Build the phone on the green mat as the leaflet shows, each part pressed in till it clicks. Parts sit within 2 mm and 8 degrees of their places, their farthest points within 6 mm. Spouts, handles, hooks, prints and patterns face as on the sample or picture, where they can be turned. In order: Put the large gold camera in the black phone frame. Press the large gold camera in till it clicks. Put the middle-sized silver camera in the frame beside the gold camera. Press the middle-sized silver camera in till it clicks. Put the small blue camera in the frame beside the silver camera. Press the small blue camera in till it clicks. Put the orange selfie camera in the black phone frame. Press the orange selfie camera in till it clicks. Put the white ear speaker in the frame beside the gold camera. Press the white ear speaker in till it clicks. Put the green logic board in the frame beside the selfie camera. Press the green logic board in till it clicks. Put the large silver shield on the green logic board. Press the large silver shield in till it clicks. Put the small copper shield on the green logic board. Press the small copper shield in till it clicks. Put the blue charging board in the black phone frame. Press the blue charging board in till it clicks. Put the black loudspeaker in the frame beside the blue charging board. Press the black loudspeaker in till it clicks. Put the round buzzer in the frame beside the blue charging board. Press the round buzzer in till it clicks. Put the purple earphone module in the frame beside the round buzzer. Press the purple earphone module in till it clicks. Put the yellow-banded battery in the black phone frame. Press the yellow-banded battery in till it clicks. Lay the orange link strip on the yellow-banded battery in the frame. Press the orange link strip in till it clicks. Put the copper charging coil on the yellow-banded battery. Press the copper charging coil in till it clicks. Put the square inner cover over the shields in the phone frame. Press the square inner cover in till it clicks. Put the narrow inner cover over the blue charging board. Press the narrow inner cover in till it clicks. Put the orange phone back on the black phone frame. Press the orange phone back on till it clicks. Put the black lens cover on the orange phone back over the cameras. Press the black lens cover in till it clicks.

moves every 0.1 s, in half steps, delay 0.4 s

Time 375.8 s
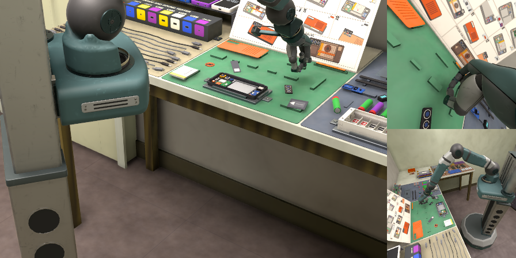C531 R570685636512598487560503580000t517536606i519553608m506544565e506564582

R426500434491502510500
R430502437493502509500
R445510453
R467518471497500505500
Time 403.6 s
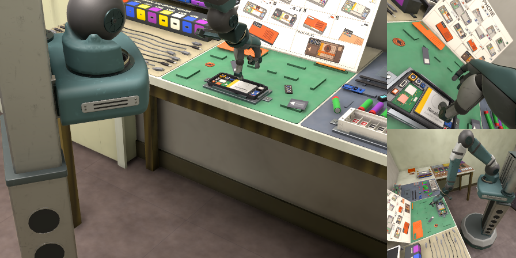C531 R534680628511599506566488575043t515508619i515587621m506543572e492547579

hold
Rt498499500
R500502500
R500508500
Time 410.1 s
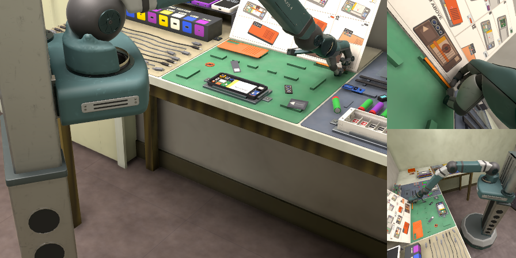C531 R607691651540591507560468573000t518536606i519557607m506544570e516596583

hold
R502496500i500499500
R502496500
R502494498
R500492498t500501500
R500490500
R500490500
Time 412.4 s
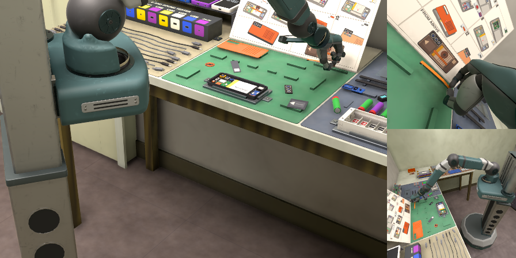C531 R595686646527596504567478571000t518536606i519556608m506543570e513580582

R498512500i500499500
R500504500t500499500i500501500
Rt500496500i500503500
Ri500504500
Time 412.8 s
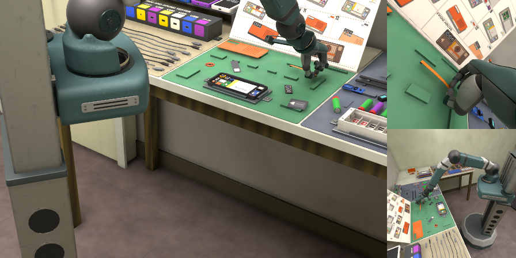C531 R583691641515599501571489569000t518536606i519556608m506543570e512576582

Rt500498500i499504500m500500502
hold
R500500500m500500502
Rm500500502
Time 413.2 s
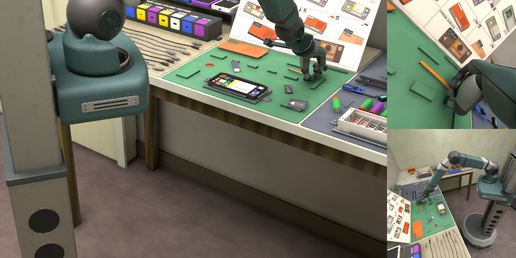C531 R583693641515599500571489569000t518535606i519557608m506543570e512577583

Rm500500502
hold
hold
hold
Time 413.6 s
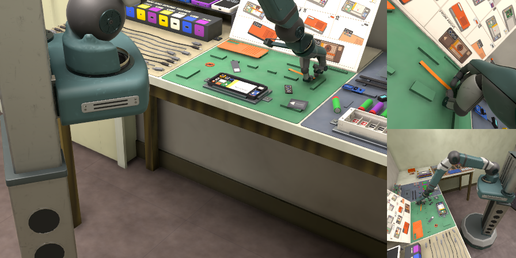C531 R583693641515599500571489569004t517533606i518561608m506543572e512577583

hold
hold
R500500498495500507500
R499502496492500512500
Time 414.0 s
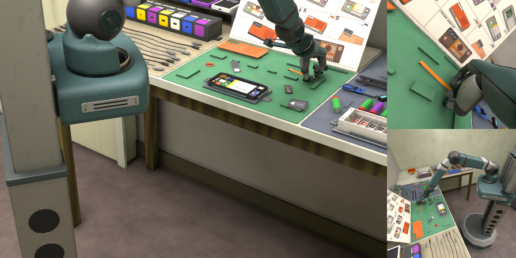C531 R583693641515599500571489569004t517533606i518561608m507543574e512577583

R500502498493500509500
hold
hold
hold
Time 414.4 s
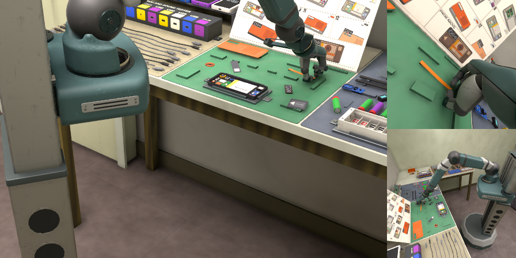C531 R583693641513599499571491570004t517533606i518561608m507543574e512577583

Rt500505500i501495500
hold
Ri501495500
Ri500495500
Rt500497499i500499499
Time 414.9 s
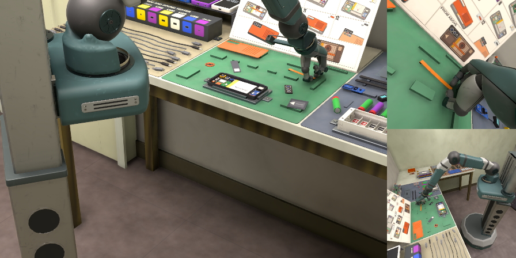C531 R583693641509600496572496570004t517533606i518561608m507543574e512578583

Rt500498499m500500499
Rt500500499i500498499m500500498
Rm500500497
Ri500498500
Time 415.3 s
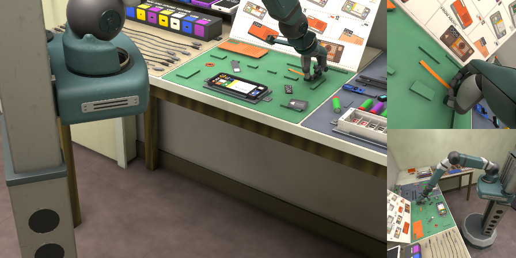C531 R583693641509600496572496570000t517537607i519556609m507543574e512577583

hold
hold
hold
R500498498m500500499
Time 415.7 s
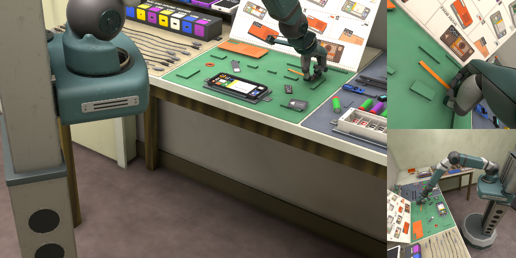C531 R583693641509600496572496570000t517535606i519555608m507543571e512578583

hold
R502498500
R500498500
R500496500
hold
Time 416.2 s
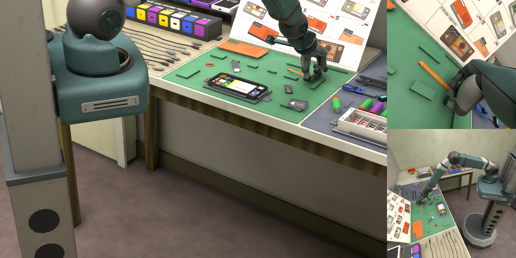C531 R583693641509600496572496570000t517535606i519555608m507543571e512577583

R500496500
R500494500
R500492500
hold
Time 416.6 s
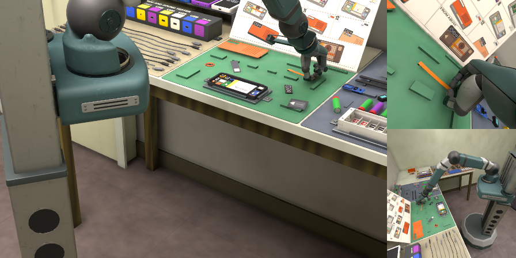C531 R583693641509600496572496570000t517535606i519554608m507543570e512577583

hold
hold
R500494500
R500490498
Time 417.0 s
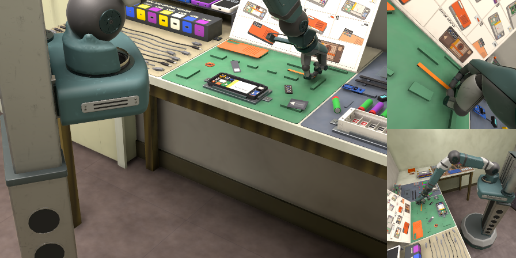C531 R583692641509600496572496570000t517535606i519554608m507543570e512576583

R495482497
R491480495
R491484497
hold
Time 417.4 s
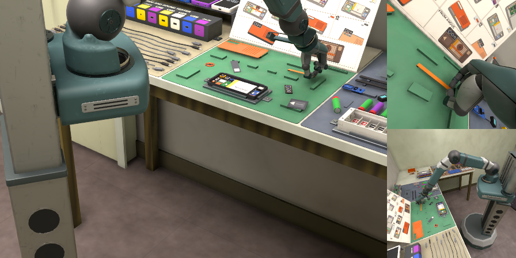C531 R583691641509600496572496570000t517535606i519554608m507543570e512576582

hold
hold
R484476491498498500500
R464456480
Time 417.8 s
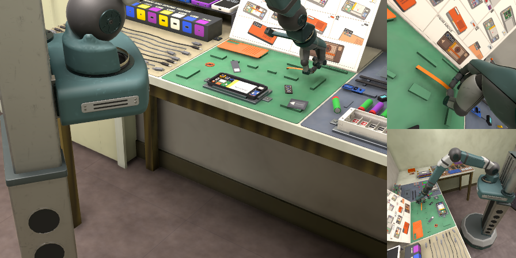C531 R581687640509600496572496570000t517535606i519554608m507543570e510572582

R439460464496496503500
R421484453494496503500
R414498448494494503500
R412500448494494503500
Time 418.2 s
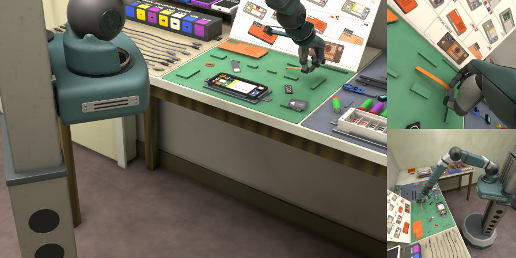C531 R579684639509600496571496570000t517535606i519554608m507543570e510570581

R410500448494494503500
R410500448494492503500
R410502448494492503500
R414502450494492503500
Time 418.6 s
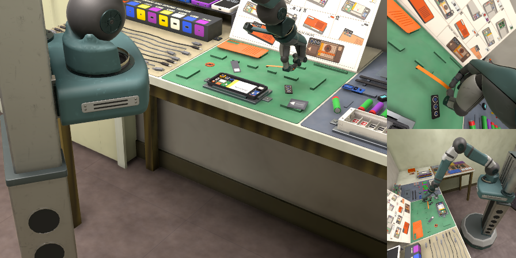C531 R563681629508599493569499573000t517535606i519554608m507543570e503557578

R434510460494494503500
R459518476
R482514489
R493506497498500502500
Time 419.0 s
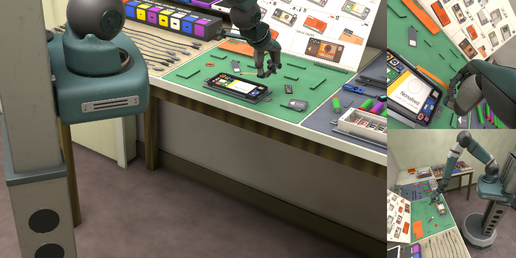C531 R544681619507599490565503576000t517535606i519554608m507543570e497548575

hold
R500500500500500500500
hold
hold
